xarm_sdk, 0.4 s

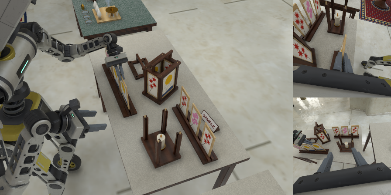R 431 -211 1171, 63 53 -57, 64 -77 0, 59. L 443 234 951, 32 -65 -68, -91 -41 -4, 5. Base. Camera 624 -727 1860, -4 67 -74, 100 6 0
right.set_servo_cartesian([431.0, -210.9, 1170.9, -179.8, -55.0, 39.7])
right.set_gripper_position(455)
left.set_servo_cartesian([443.5, 234.3, 950.8, -176.9, -46.8, -67.8])
left.set_gripper_position(41)
base.move(0.0, 0.0, 0.0)

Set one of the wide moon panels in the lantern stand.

left.set_servo_cartesian([445.0, 229.3, 1030.5, -176.9, -46.8, -67.9])
left.set_gripper_position(3)
base.move(-0.2, 0.0, 0.0)
